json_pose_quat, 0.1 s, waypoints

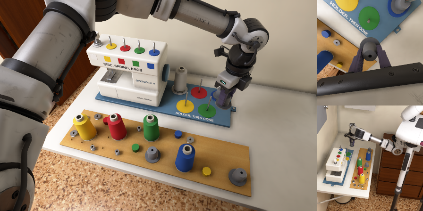R 788 -157 141, 0 0 -100, 95 -30 0, 32. Base. Camera 324 -201 588, 54 37 -76, 55 -83 -1
{"arm": {"position": [0.788, -0.157, 0.141], "rotation": [0.001, 0.807, 0.591, -0.001], "gripper": 0.032}, "base": [0.000, 0.000, 0.000]}

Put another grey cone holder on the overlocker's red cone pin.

{"arm": {"position": [0.855, -0.075, 0.158], "rotation": [0.002, 0.656, 0.755, -0.002], "gripper": 0.027}}
